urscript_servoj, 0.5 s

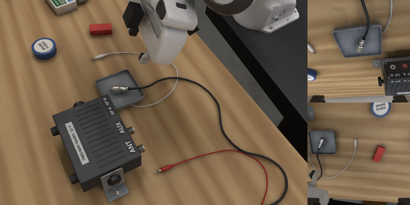R joints 4 -4 -2 120 6 59 -185, 608 -322 287, 9 9 -99, 9 -99 -9, 80. L joints 79 31 -34 103 -2 32 48, 548 -156 150, 42 -4 -91, 9 100 0, 70. Camera 714 293 619, -24 -52 -82, -92 38 3
servoj([0.0761, -0.0748, -0.0313, 2.0883, 0.1024, 1.0309, -3.2322]) # right
rq_move(0) # right
servoj([1.3802, 0.5421, -0.5911, 1.8058, -0.0341, 0.5613, 0.8383]) # left
rq_move(32) # left

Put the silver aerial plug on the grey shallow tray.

halt
